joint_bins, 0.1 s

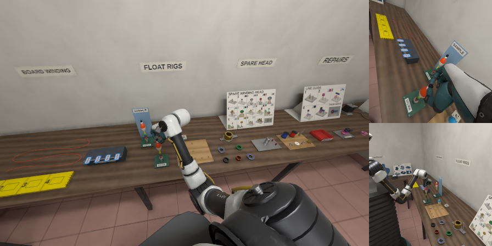R joints 23 5 115 25 -98 -1, 508 -176 197, -1 22 -98, 96 28 5, 2, tips 18 34 106, 18 58 108, 7 45 64, -10 41 58, -22 41 52. Torso joints 378. Base. Head -34 40. Camera 72 -51 708, 62 -43 -66, -56 -83 1

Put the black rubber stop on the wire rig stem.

129 130 127 132 127 131 22 128 127 128 128 129 128 128 128 128 128 128 128 128 128 128 128 128 128 128 128 128
